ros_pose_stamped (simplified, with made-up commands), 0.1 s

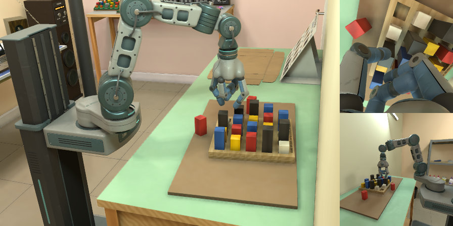R 532 88 994, 1 0 -100, 96 -29 1, 33, tips 0 -26 157, -16 0 128, 0 26 157, 22 0 96. Base. Camera 803 -1115 1536, -34 84 -42, 94 35 -7
pose: {position: {x: 0.5319, y: 0.0877, z: 0.9944}, orientation: {x: 0.803, y: 0.595, z: 0.003, w: 0.003}}
gripper: {position: 0.0332}
thumb: {thumb_x: 0.0000, thumb_y: -0.0259, thumb_z: 0.1574}
index: {index_x: -0.0157, index_y: 0.0000, index_z: 0.1275}
middle: {middle_x: 0.0000, middle_y: 0.0263, middle_z: 0.1573}
ring: {ring_x: 0.0225, ring_y: 0.0000, ring_z: 0.0963}
base: {forward: 0.0000, left: 0.0000, turn_left: 0.000}

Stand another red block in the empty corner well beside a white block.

pose: {position: {x: 0.4797, y: 0.0886, z: 0.9944}, orientation: {x: 0.848, y: 0.531, z: -0.001, w: 0.001}}
thumb: {thumb_x: 0.0000, thumb_y: -0.0254, thumb_z: 0.1574}
index: {index_x: -0.0190, index_y: 0.0000, index_z: 0.1249}
middle: {middle_x: 0.0000, middle_y: 0.0264, middle_z: 0.1573}
ring: {ring_x: 0.0234, ring_y: 0.0000, ring_z: 0.0986}
